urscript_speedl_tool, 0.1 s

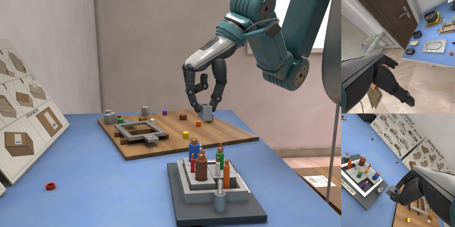R 64 139 650, 1 100 0, -98 1 -20, 6, tips 16 31 124, 16 59 125, 7 45 62. L 442 19 4, 0 100 0, 49 0 87, 96, tips 15 12 123, 21 -106 124, 4 -106 125. Base. Camera 267, 0 23 97, 100 2 0

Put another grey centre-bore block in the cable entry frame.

speedl(in_tool([0.218, -0.030, 0.001, -0.03, 0.02, 0.33]), a=5) # right
rq_move(255) # right
set_thumb([0.000, 0.000, 0.000]) # right
set_index([0.000, 0.000, 0.000]) # right
set_middle([0.000, 0.000, 0.000]) # right
speedl(in_tool([0.000, 0.000, 0.000, 0.00, 0.00, 0.00]), a=5) # left
rq_move(0) # left
set_thumb([0.000, 0.000, 0.000]) # left
set_index([0.000, 0.000, 0.000]) # left
set_middle([0.000, 0.000, 0.000]) # left
set_base([0.000, 0.000, 0.00])
